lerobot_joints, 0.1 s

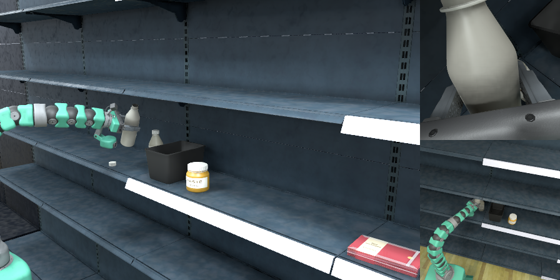R joints 29 0 -4 23 -134 -5 -14, 625 -241 209, 91 -33 -24, -40 -81 -43, 63. Torso joints 200. Camera -603 -1616 541, 77 60 -22, 61 -79 0
{"j1.pos": 28.7, "j2.pos": 0.4, "j3.pos": -3.5, "j4.pos": 22.9, "j5.pos": -134.2, "j6.pos": -4.8, "j7.pos": -13.5, "grip.pos": 57, "t1.pos": 199.6}

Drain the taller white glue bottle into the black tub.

{"j1.pos": 34.6, "j2.pos": 1.5, "j3.pos": -3.5, "j4.pos": 21.4, "j5.pos": -135.0, "j6.pos": -6.1, "j7.pos": -9.1, "grip.pos": 55, "t1.pos": 199.8}
